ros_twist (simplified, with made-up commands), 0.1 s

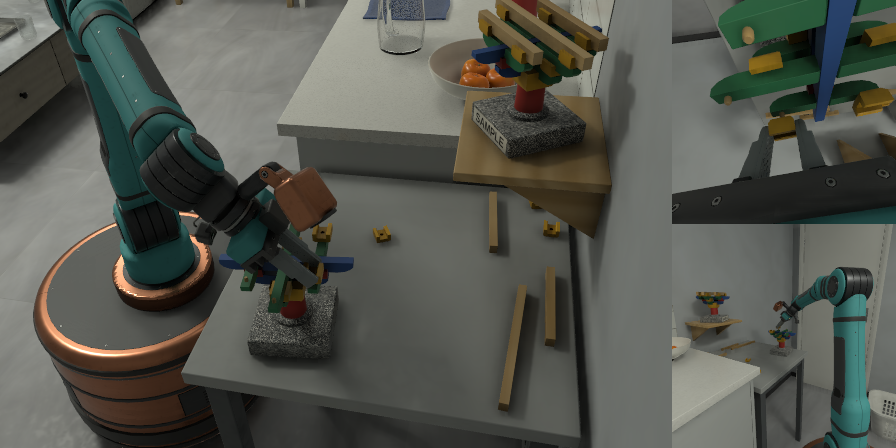R 591 -502 184, 66 2 -75, -3 100 0, 27. Base. Camera 762 -1138 805, -15 76 -64, 99 14 -7

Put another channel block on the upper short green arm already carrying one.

twist: {linear: {x: 0.002, y: -0.001, z: -0.018}, angular: {x: 0.00, y: 0.00, z: 0.00}}
gripper: {position: 0.000}
cmd_vel: {linear: {x: 0.000, y: 0.000}, angular: {z: 0.00}}
